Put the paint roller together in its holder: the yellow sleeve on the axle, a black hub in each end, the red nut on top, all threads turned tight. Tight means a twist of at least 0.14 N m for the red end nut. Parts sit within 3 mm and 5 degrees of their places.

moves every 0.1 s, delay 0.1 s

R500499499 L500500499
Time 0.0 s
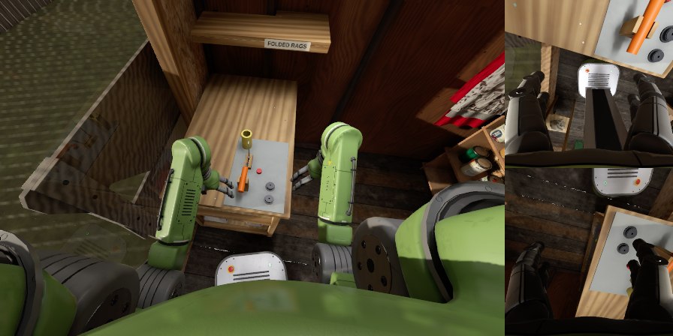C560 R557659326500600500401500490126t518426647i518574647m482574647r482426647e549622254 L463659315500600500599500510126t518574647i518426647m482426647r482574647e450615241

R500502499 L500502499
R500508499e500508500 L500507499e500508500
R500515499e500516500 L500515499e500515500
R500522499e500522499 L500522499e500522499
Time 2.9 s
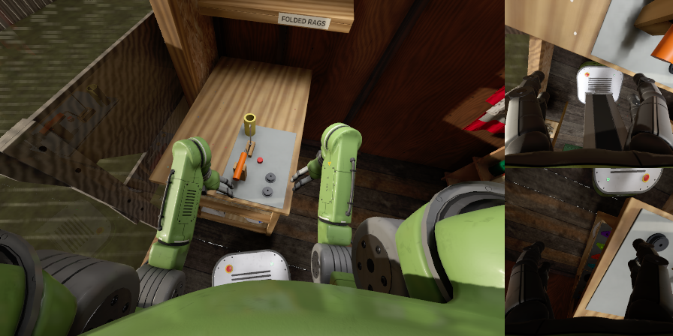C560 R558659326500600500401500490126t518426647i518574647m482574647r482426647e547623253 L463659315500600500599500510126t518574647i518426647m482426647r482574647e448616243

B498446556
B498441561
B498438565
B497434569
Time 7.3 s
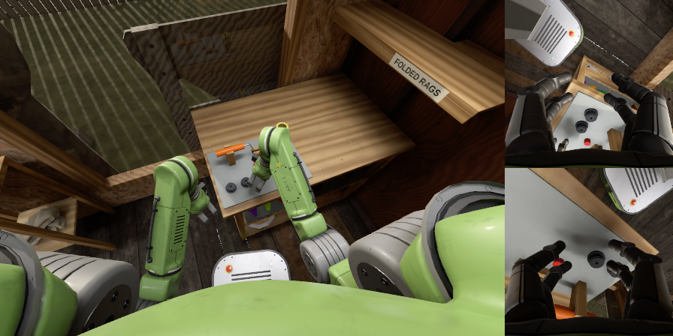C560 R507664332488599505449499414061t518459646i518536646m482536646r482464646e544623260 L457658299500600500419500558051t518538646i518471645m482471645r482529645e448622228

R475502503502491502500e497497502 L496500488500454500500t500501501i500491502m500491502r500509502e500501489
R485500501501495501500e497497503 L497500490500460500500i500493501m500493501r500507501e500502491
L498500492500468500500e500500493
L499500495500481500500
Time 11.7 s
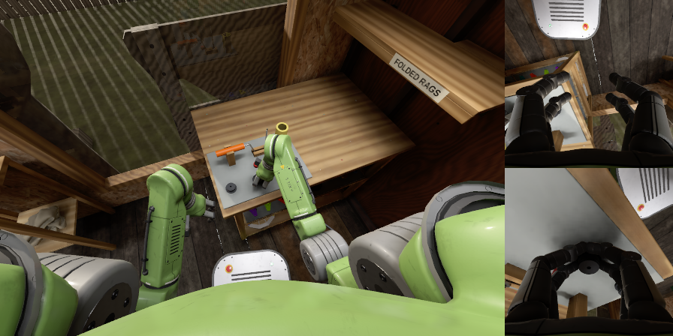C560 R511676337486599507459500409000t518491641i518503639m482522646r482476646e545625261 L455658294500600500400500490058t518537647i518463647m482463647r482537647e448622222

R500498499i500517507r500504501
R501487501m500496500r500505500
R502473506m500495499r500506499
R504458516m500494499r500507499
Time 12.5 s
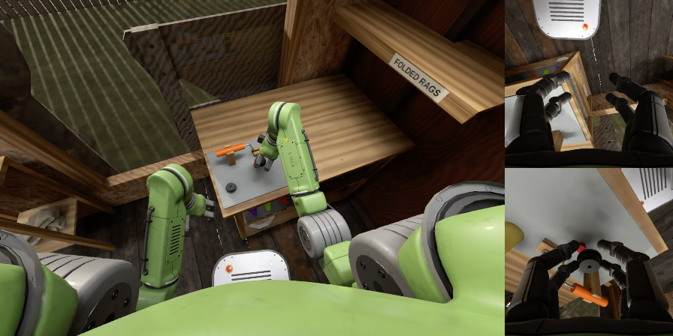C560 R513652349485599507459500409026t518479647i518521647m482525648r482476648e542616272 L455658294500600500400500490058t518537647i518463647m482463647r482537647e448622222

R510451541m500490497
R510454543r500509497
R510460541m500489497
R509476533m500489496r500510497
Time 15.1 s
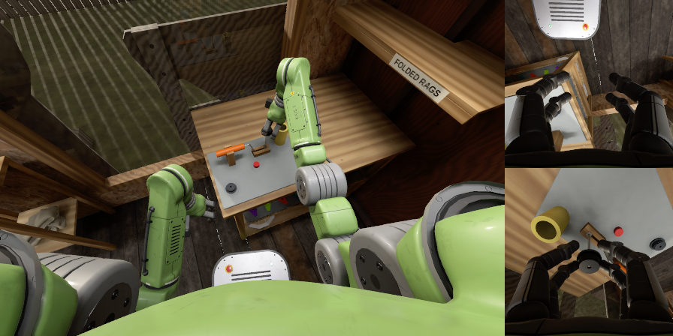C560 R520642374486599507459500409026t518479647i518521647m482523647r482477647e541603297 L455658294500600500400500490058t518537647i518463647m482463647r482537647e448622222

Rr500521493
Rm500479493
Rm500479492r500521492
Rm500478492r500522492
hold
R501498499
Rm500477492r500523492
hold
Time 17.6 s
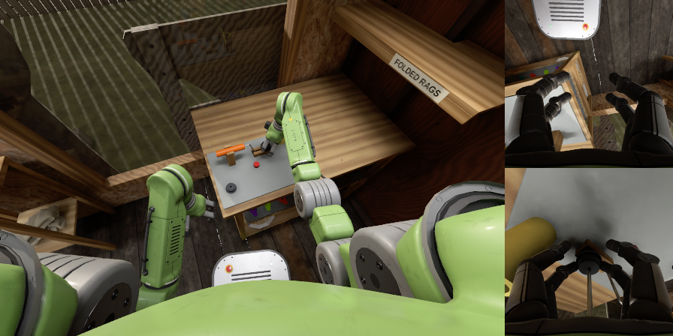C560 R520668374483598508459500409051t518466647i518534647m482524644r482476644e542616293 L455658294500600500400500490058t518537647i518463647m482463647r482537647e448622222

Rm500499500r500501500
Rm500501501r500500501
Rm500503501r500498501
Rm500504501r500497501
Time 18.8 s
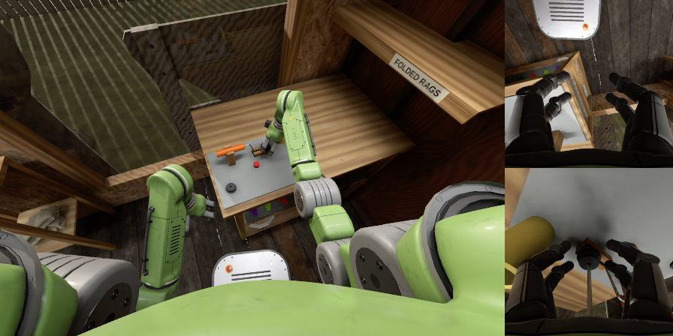C560 R520664374483598508459500409052t518466647i518534647m482533647r482466646e542616293 L455658294500600500400500490058t518537647i518463647m482463647r482537647e448622222

R500443499t500498500i500502500m500503500r500498500
R501444501500500499500
R504451504499500498500m500502500r500498500
R515463517497500496500t500499500
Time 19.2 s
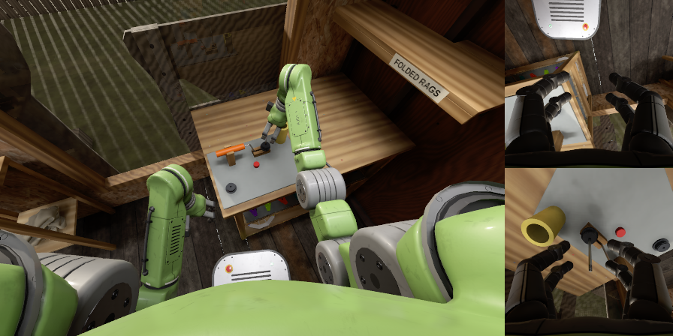C560 R520643375484598509459501409055t518465647i518535647m482536647r482465646e541607296 L455658294500600500400500490058t518537647i518463647m482463647r482537647e448622222

R526476531496500493500
R530501535496500491500
R526523531496500491500
R517535518497500492500
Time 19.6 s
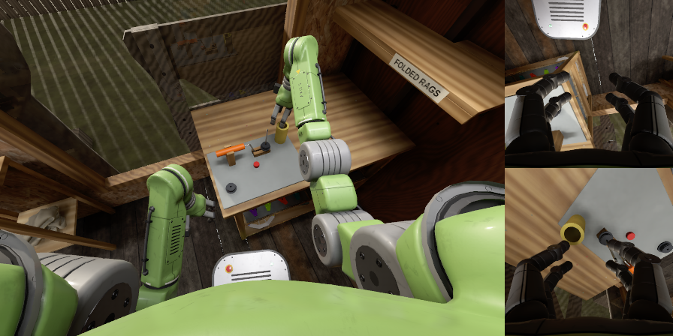C560 R530638386493600502459499409055t518464647i518536647m482536647r482464646e542594308 L455658294500600500400500490058t518537647i518463647m482463647r482537647e448622222

R507532508499500495500
R501521500500500497500
hold
hold
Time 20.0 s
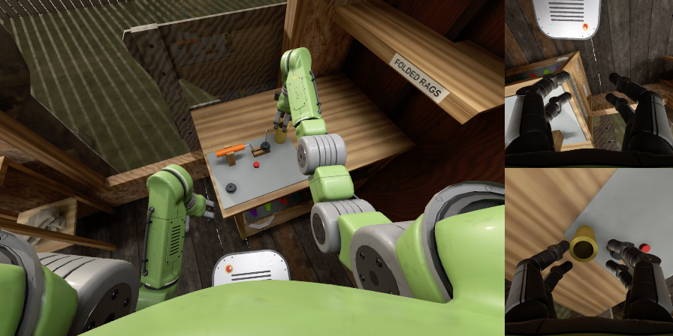C560 R533648390500600500459500409056t518464647i518536647m482536647r482464646e541596314 L455658293500600500400500490058t518537647i518463647m482463647r482537647e448622221

L500500499
hold
hold
R502510504
R503522508
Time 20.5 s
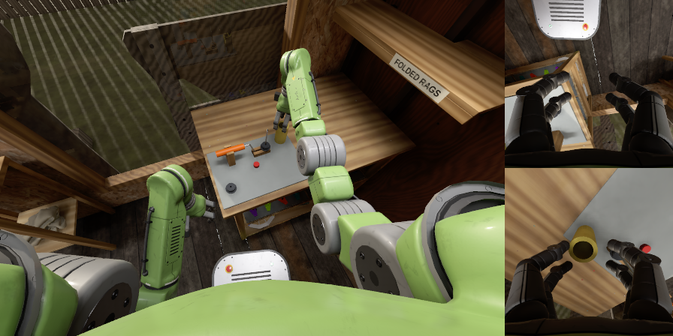C560 R533648390500600500459500409056t518464647i518536647m482536647r482464646e541596313 L455659293500600500400500490058t518537647i518463647m482463647r482537647e448622221

R503533506
R501536502t500503500i500497500m500497500r500503500
R500531499t500509500i500491500m500492500r500508500
R500521499t500503499i500496499m500496499r500504499
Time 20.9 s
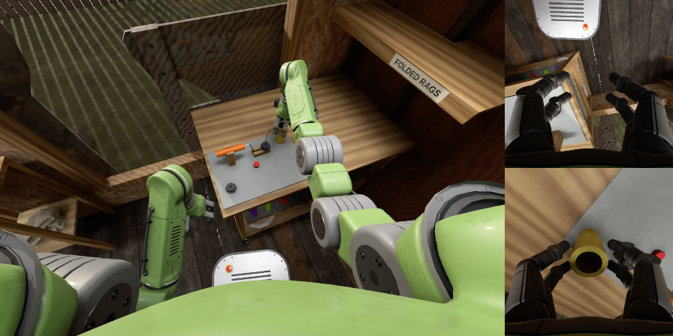C560 R534660392500600499459499409055t518465647i518535647m482535647r482465646e542600316 L455659293500600500400500490058t518537647i518463647m482463647r482537647e448622221

R500510499t500513497i500482496m500482496r500518496
R500503499t500504500i500497500m500497500r500503500
Rt500503501i500501501m500502501r500498501
Rt500507498i500487497m500487497r500514497
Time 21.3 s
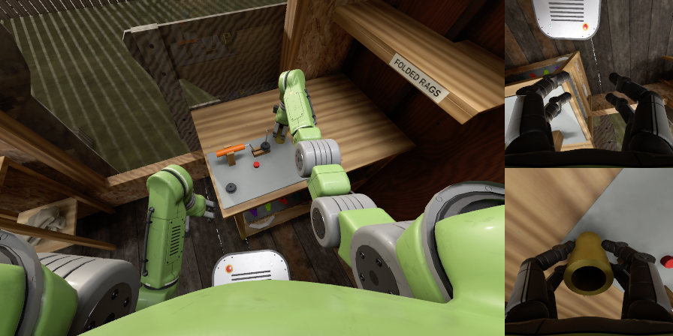C560 R534666393500600500459500409037t518473646i518526646m482528646r482472646e542603316 L455658293500600500400500490058t518537647i518463647m482463647r482537647e448622221

Rt500519493i500470489m500470489r500530489
Rt500521492i500467486m500466486r500533487
Rt500514495i500476491m500476491r500524491
Rt499513496i500479493m500479493r500522493
Rt499512496i500481494m500481494r500521494
Rt499511496
R500497499i500482494m500482494r500520494
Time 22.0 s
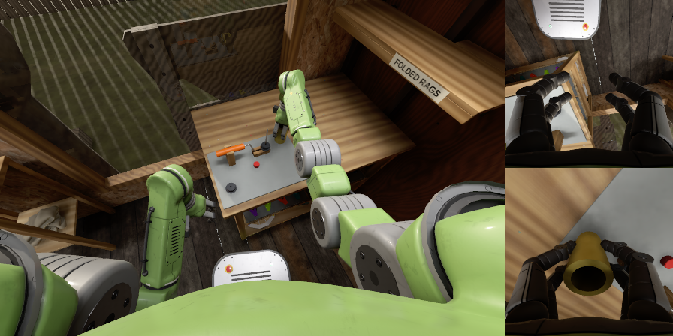C560 R534666392500600500459500409034t519475646i518525646m482526646r482473646e542603315 L455658293500600500400500490058t518537647i518463647m482463647r482537647e448622221

R500487499t500511497e500492500 Le500501501
R499474499
R498458497t500512496m500481494r500521493
R495448494
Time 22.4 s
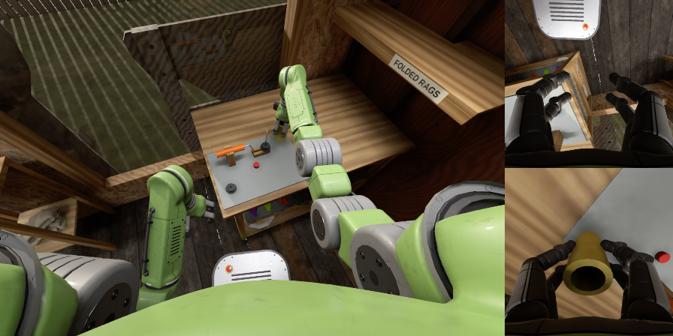C560 R534660392500600500459500409034t519474646i518525646m482526646r482473646e542601315 L455659293500600500401500490058t518537647i518463647m482463647r482537647e448623221

R491442491t499514496i500479493m500478493r500524492
R487442488t499516495i500476491m500476491r500527490
R481445483t499518494i500473490m500473490r500529489
R476450479
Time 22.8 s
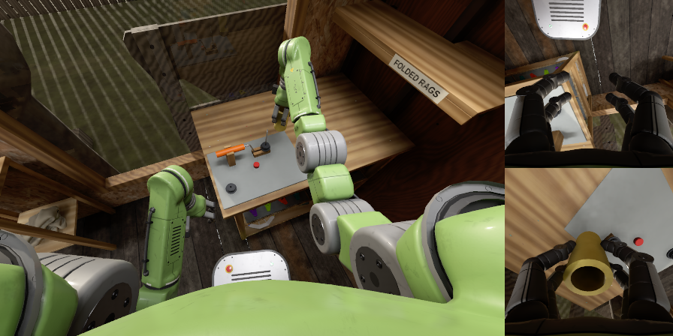C560 R530637389500600501459501409034t519475646i518525646m482526646r482473646e540592314 L455659293500600500401500490058t518537647i518463647m482463647r482537647e448623221

R472458474t500517494i500474490
R470470472m500474490r500527490
R476489477e491492485 Le500501501
R484504485t499516495i500475491m500475491
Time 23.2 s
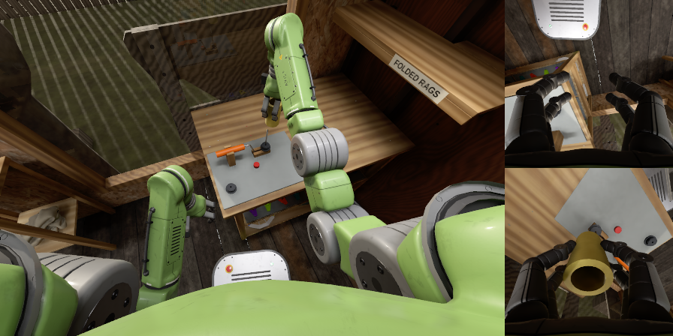C560 R518622379500600501459501409034t519475646i518525646m482526646r482473646e536584307 L455659293500600500400500490058t518537647i518463647m482463647r482537647e448623221

R493508493t499513496i500479493m500479493r500523492
R498504498t499510497i500484495m500484495r500519494
hold
hold
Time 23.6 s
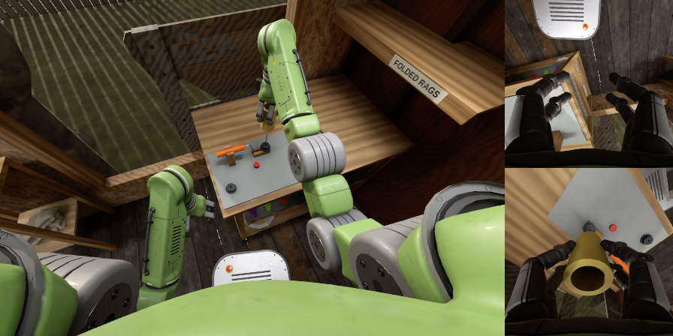C560 R516625376500600500459500409034t519475646i518525646m482526646r482473646e534585305 L455659293500600500400500490058t518537647i518463647m482463647r482537647e448624221

R501510496i501483495m501482495
R501524495
R501537496
R500542499
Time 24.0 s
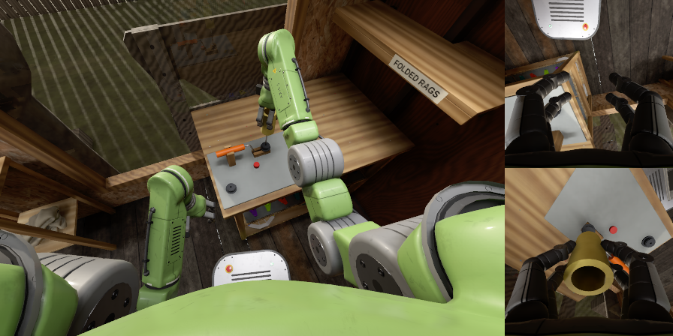C560 R516631376500600500459500409034t519475646i518525646m482526646r482473646e534589304 L455659293500600500400500490058t518537647i518463647m482463647r482537647e448624222

R500546500
R499544500t500512496i501481493m501480494r501521493
R500535499t500514496i501478493m501478493r501524492
R500524499t499516495i501475491m501475491r501526490
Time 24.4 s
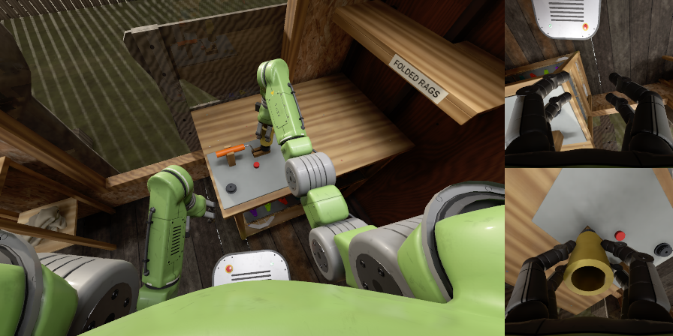C560 R515650376500600499459500409034t519475646i518525646m482526646r482473646e534601303 L455659293500600500400500490058t518537647i518463647m482463647r482537647e448624221

R499512499t499516494i501474490m501474490r501528489
R498506498t499510497i501483495m501482495r501519494
R500502498i501483495m501483495r501518495
R503501498i501483495m501483495r501518494
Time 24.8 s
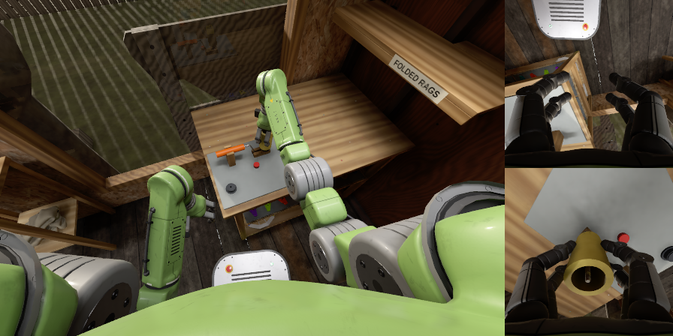C560 R515655376500600500459500409034t519475646i518525646m482526646r482473646e535605302 L455659293500600500400500490058t518537647i518463647m482463647r482537647e448624222

R503500500i501483494m501483495r501519494
R501500502
R499501500
R498501498
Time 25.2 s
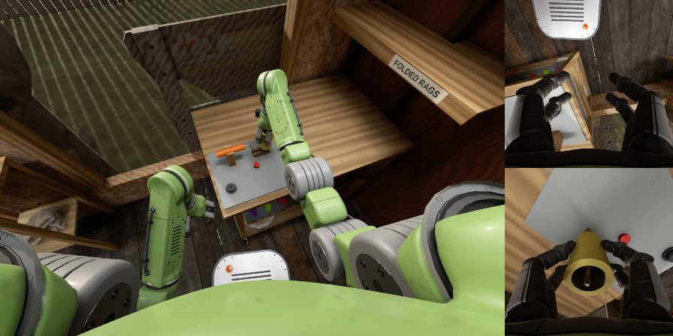C560 R516656376500600500459500409034t519475646i518525646m482526646r482473646e535605302 L455659293500600500400500490058t518537647i518463647m482463647r482537647e448624222

R500500497
R502499498
R502501499
R500502500
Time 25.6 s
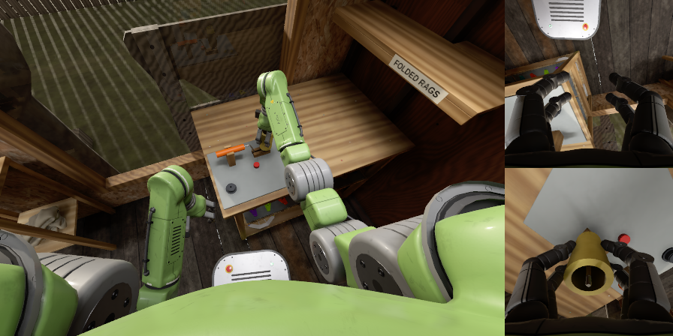C560 R516656376500600500459500409034t519475646i518525646m482526646r482473646e535606302 L455659293500600500400500490058t518537647i518463647m482463647r482537647e448624222

hold
hold
hold
R501502499
R501505499t500508498i501487496m501487496r501514496
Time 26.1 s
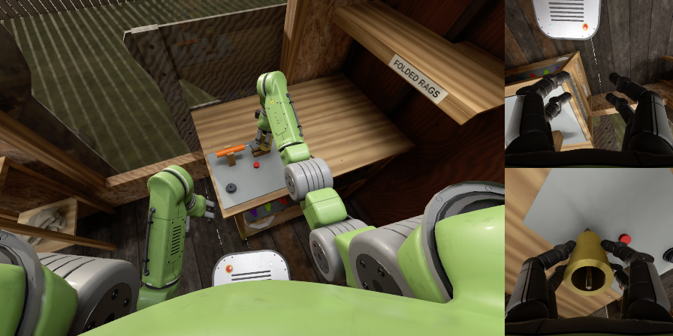C560 R515657376500600500459500409034t519475646i518525646m482526646r482473646e535606302 L455659293500600500400500490058t518537647i518463647m482463647r482537647e448624222

Rt500503499i500495499m500495499r500505499
R500501499t500499500i500501500m500501500r500499500
Rt500499500i500501500m500501500r500499500
Rt500498500i500502500m500502500r500499500
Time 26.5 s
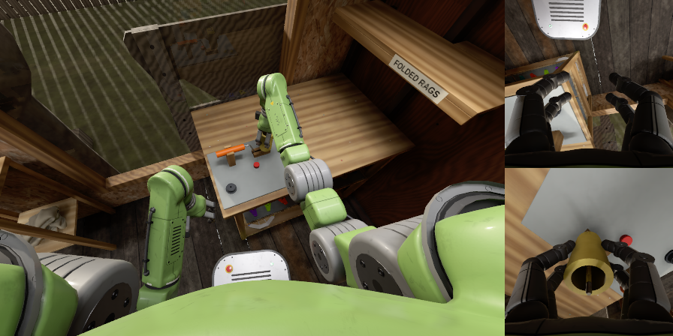C560 R516658376500600500459500409037t519473646i518527646m482528646r482472646e535607302 L455659293500600500400500490058t518537647i518463647m482463647r482537647e448624222

Rt500498500i500502500m500502500r500498500
Rt500494500i500507500m500506500r500494500
Rt500491500i500510500m500508500r500491500
Ri500508500r500494500
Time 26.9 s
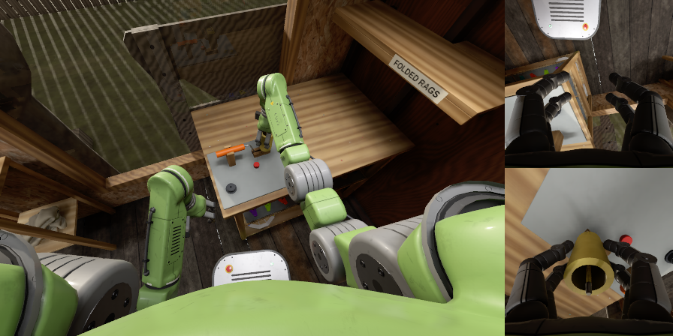C560 R516658376500600500459500409046t519469646i518531646m482531646r482468646e535607302 L455659293500600500400500490058t518537647i518463647m482463647r482537647e448624222

hold
R500497499
R500484499r500499501
R500469499t499502501i500497501m500497501r500502501
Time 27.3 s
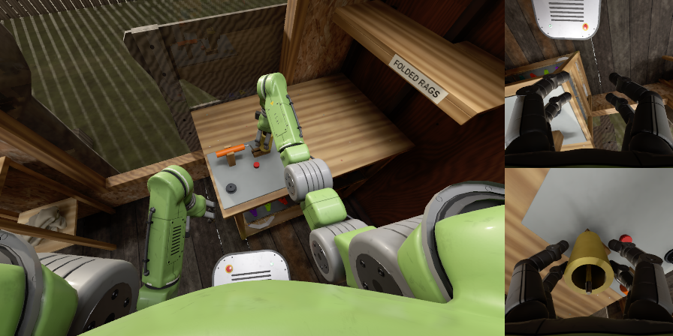C560 R515658376500600500459500409058t519463646i518537646m482536646r482464646e535606302 L455659293500600500400500490058t518537647i518463647m482463647r482537647e448624222

R500454498t499508501i500492501m500492501r500508501
R497447494t500502500i500499500m500499500r500502500
R487456483t500509498i500487497m500487497r500513497
R477474469t500503500i500497500m500497500r500503500
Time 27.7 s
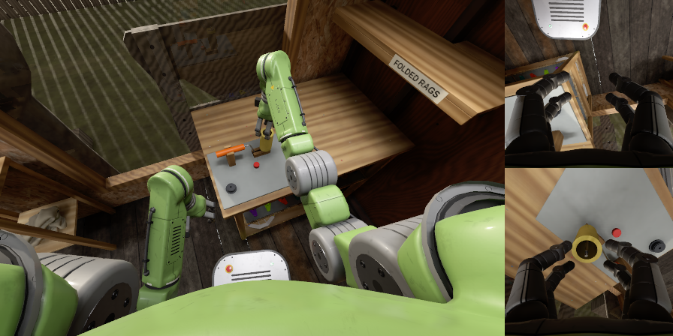C560 R514639374500600501459501409049t518467647i518533647m482532647r482468647e534598302 L455659293500600500400500490058t518537647i518463647m482463647r482537647e448624221

R469495458t500504500i500496500m500496500r500505500
R464509453t500502500i500497500m500497500r500503500
R463520452t500513496i500481494m500481494r500520494e493518467
R464526452t500501500i500499500m500499500r500501500e495522468
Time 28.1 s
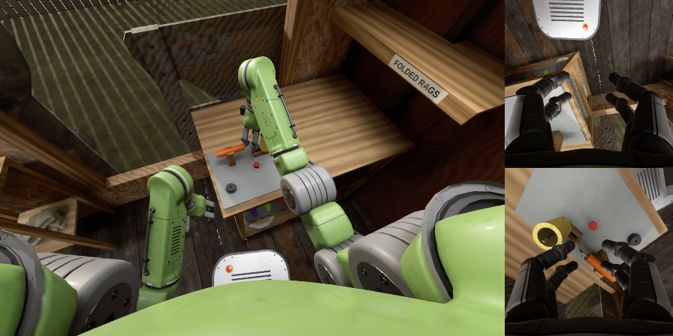C560 R501638358500600501459501409037t518473646i518526646m482526646r482475646e531598292 L455659294500600500400500490058t518537647i518463647m482463647r482537647e448624222

R466530454t500505500i500494499m500494499r500506499e496523471
R467533456t500495502i500509503m500509503r500490503
R469535458
R471538461t500496501
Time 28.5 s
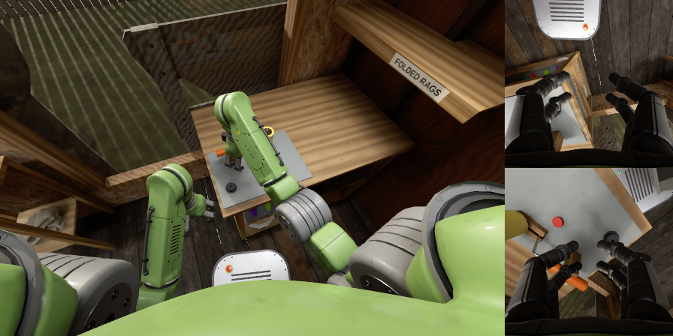C560 R487649340500600501459501409029t518477646i518522645m482522645r482479646e529606279 L455658294500600500401500490058t518537647i518463647m482463647r482537647e449623222

R479535470
R487528481
R494516490
hold
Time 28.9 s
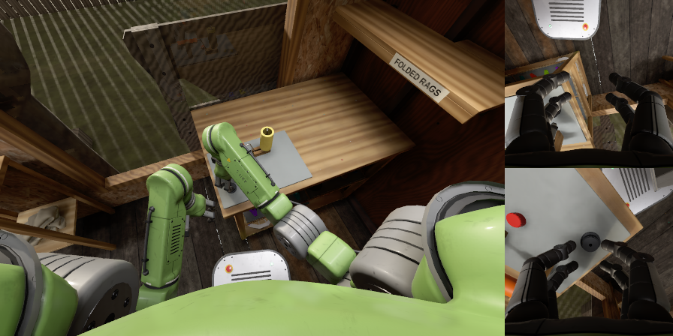C560 R479663329500600500459500409036t518474646i518526646m482526646r482474646e529616273 L455658294500600500400500490058t518537647i518463647m482463647r482537647e449623222

hold
R501500500
hold
R501502500
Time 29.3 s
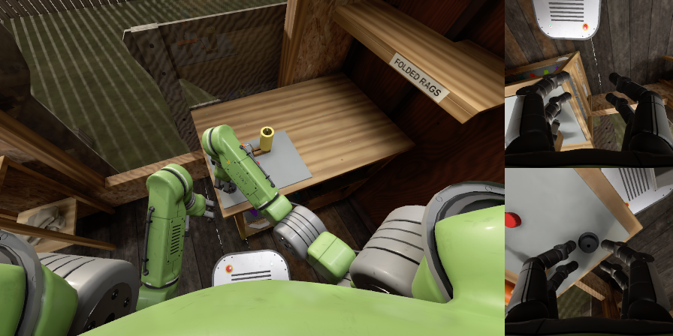C560 R479664329500600500459500409036t518474646i518526646m482526646r482474646e529617272 L455658294500600500400500490058t518537647i518463647m482463647r482537647e449623222

R501513499
R500525499t500503500i500498500m500498500r500503500
R500527499t500505500i500496500m500496500r500505500
R500521500i500496500m500496500
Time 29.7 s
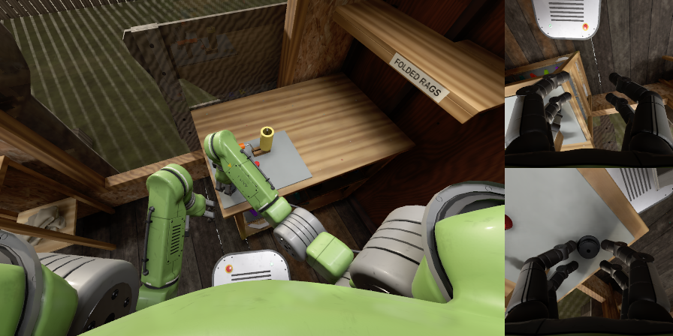C560 R479670329500600500459500409034t518475646i518525646m482525646r482475647e529620272 L455658294500600500400500490058t518537647i518463647m482463647r482537647e449623222

R501512499t500505500i500496500m500496500r500505500
Rt500505500i500496500m500496500r500505500
Ri500496500m500496500
Rt500502499i500497499m500497499r500503499
